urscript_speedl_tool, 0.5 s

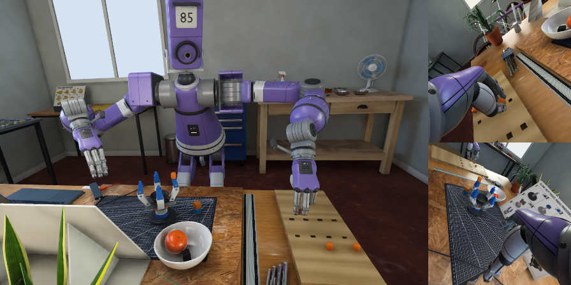R -408 308 711, -1 100 0, 63 1 -77, 96, tips 15 -12 123, 21 106 124, 4 106 125, -13 107 122. L 223 392 553, 1 100 -1, 16 1 99, 7, tips 15 -35 124, 24 -57 126, 6 -57 125, -10 -41 57. Base. Camera 479, -1 32 95, 100 4 0

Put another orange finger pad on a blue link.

speedl(in_tool([0.000, 0.000, 0.000, 0.00, 0.00, 0.00]), a=5) # right
rq_move(0) # right
set_thumb([0.000, 0.000, 0.000]) # right
set_index([0.000, 0.000, 0.000]) # right
set_middle([0.000, 0.000, 0.000]) # right
set_ring([0.000, 0.000, 0.000]) # right
speedl(in_tool([0.214, 0.004, -0.092, 0.02, -0.02, 0.22]), a=5) # left
rq_move(255) # left
set_thumb([0.000, 0.000, 0.000]) # left
set_index([0.000, 0.000, 0.000]) # left
set_middle([0.000, 0.000, 0.000]) # left
set_ring([-0.002, -0.003, -0.003]) # left
set_base([0.000, 0.000, 0.000])
